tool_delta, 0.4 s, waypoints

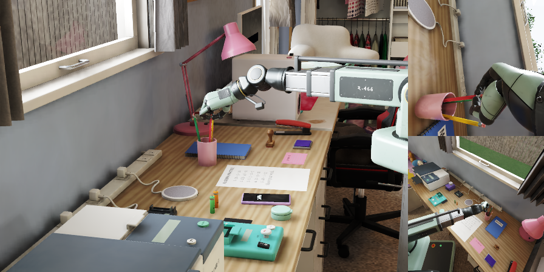R 7 508 2000, -34 75 56, -92 -13 -38, 0, tips 18 35 106, 19 53 107, 7 43 70, -10 34 65. Camera 1423, -1 27 96, 100 2 0

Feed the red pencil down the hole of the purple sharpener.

R446513442t501506497i501494496m500500500r500500500
